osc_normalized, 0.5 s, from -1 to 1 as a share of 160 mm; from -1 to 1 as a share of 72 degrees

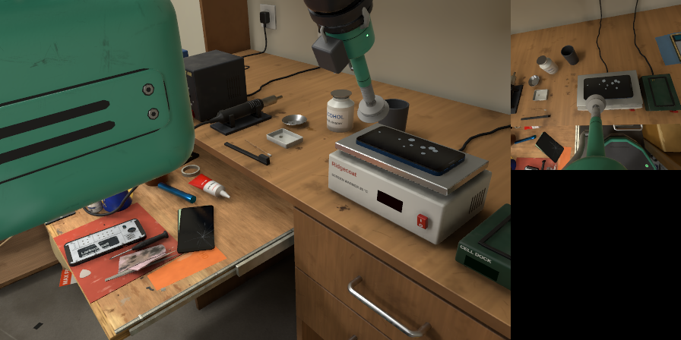R 512 96 292, 52 11 -85, 3 -99 -11, 40. Camera 50 -249 527, 50 70 -50, 79 -61 -7

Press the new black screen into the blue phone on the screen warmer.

[-0.113, 0.002, 0.135, 0.035, -0.130, 0.008, -1.00]
